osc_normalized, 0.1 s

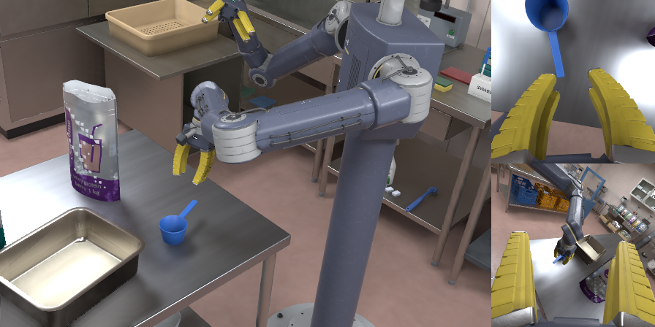R 410 -252 470, 14 98 -15, 91 -7 41, 110. L 545 25 124, 23 18 -96, 80 -59 9, 45. Camera 713 1539 1163, -18 -82 -54, -98 17 7

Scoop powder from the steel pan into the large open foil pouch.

[0.000, 0.000, 0.000, 0.000, 0.000, 0.000, -1.00, -0.013, 0.039, -0.034, 0.131, -0.056, 0.031, 0.21]
